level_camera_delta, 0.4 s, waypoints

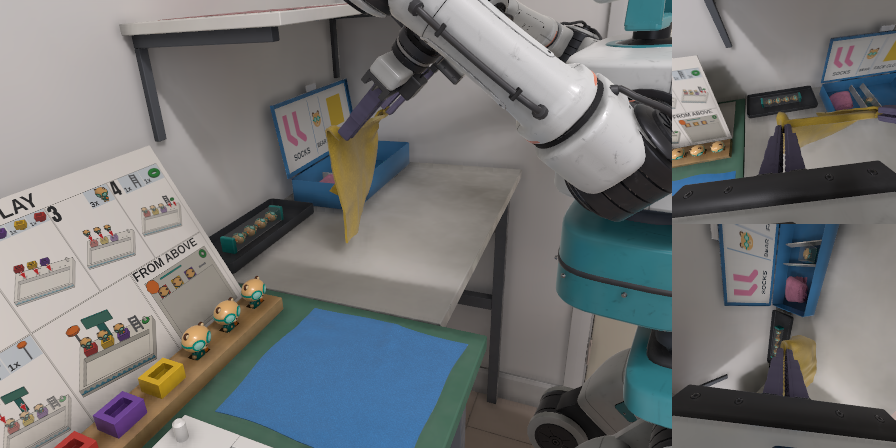R 94 207 1055, -71 70 9, 64 70 -31, 4. L 7 208 879, -58 71 40, 51 -6 86, 4. Base. Camera 459, -3 40 92, 100 8 0

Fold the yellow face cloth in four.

R447487499510502514496 L440486487506497516498 B500500500
